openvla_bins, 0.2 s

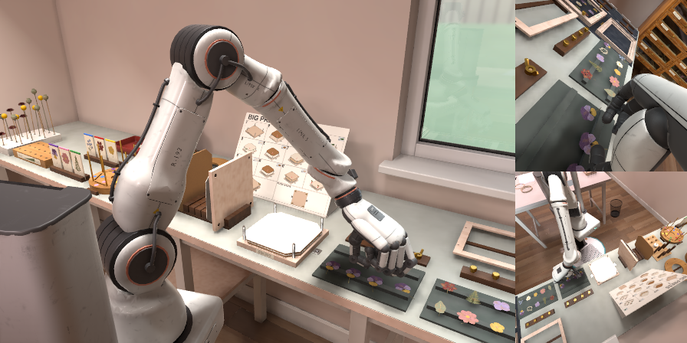R 294 246 984, 1 94 35, 82 19 -54, 24, tips 23 35 154, 24 99 156, 9 62 106, -14 57 94, -30 56 84. Base. Camera 664, -2 -92 -39

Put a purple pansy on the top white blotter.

124 130 131 132 131 125 46 128 128 129 128 128 128 128 128 128 128 128 128 128 128 128 128 128 128
